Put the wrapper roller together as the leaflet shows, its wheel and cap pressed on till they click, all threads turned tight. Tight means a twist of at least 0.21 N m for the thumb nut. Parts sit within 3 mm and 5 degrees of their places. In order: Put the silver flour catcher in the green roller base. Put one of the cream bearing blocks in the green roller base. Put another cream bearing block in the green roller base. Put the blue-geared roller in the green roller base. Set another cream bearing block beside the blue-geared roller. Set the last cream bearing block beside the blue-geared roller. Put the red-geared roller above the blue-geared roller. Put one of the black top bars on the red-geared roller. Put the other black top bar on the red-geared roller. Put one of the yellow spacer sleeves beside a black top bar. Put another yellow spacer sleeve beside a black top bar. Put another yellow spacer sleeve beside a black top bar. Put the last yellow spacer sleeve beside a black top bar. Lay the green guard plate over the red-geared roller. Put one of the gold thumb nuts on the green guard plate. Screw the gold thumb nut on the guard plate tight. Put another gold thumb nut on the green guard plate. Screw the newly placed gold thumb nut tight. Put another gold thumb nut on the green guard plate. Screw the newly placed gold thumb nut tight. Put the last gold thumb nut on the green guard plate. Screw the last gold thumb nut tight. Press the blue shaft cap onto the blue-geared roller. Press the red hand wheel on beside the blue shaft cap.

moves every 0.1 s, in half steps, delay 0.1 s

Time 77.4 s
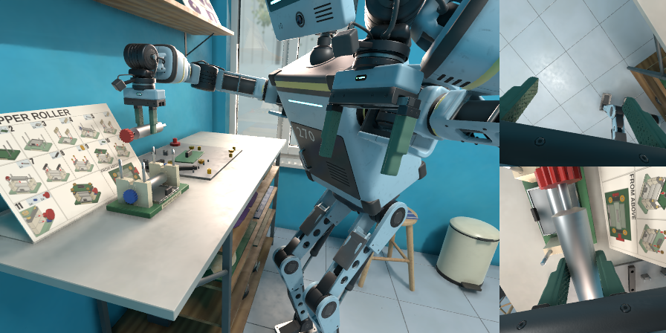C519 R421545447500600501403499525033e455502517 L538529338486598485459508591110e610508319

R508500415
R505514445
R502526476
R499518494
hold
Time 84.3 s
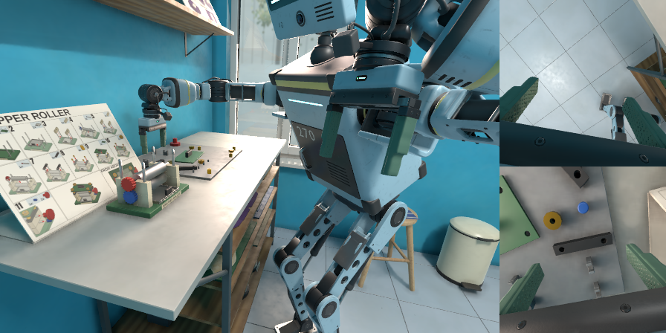C519 R406576505500600501471501404108e464516554 L538529338486598485459508591110e611508319

R500568502500502500500
R500554500
R500532500
hold
hold
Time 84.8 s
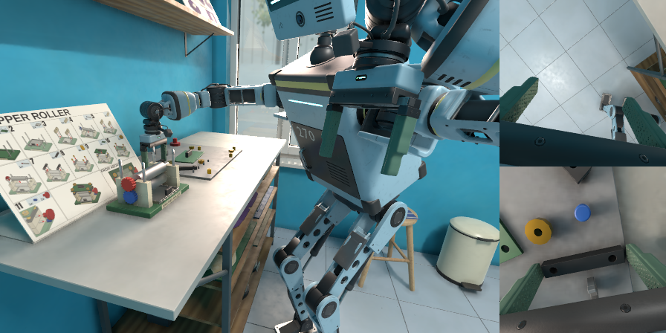C519 R406590505500600501470501405108e464522553 L538529338486598485459508591110e611508319

R500498500500500500460
R500500500500500500460
R500500500500500500460
R500500500500500500490
R500496500500500500490
R500474500500500500490
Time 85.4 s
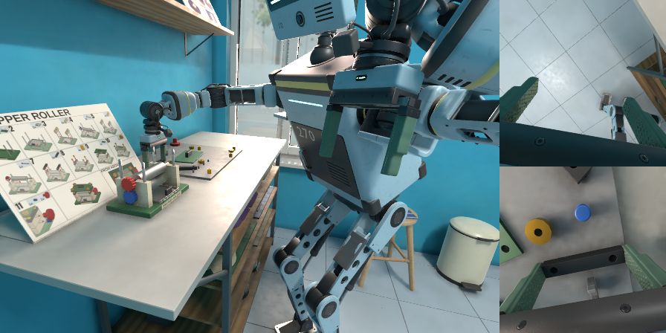C519 R406590505500600501470501405099e464522553 L538529338486598485459508591110e611508319

R500448500
R502424496
R507412489500502500500
R514416475500514500500
R520430462500526500500
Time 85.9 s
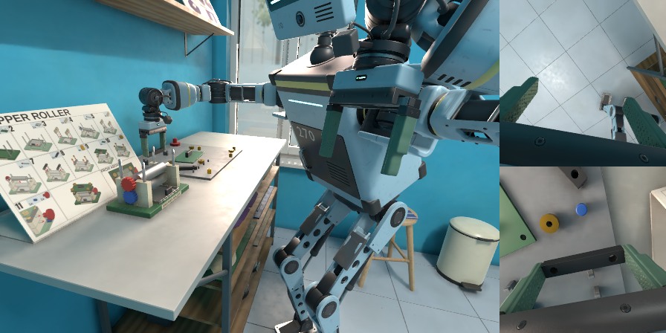C519 R406574504500600501470500405099e464517554 L538529338486598485459508591110e611508319

R526438451500532500500e490472481
R529442445500536500500e488472475
R531444443500536498500e487476471
R531448441500536498500e489478471
R528450437498536500500
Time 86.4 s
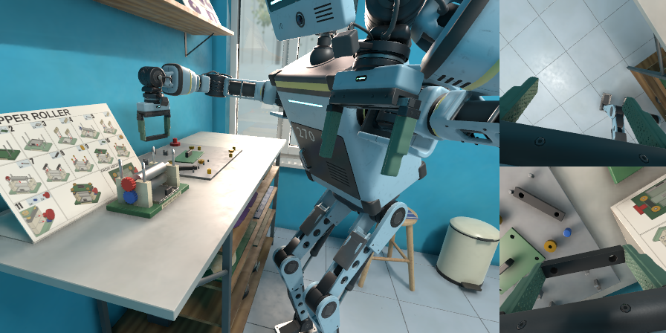C519 R413557491500600501443501418099e462510549 L538529338486598485459508591110e611508319

R526456435500536500500
R521462430500538500500
R519468428500538500500
R515476426500536500500
R511480425500536500500
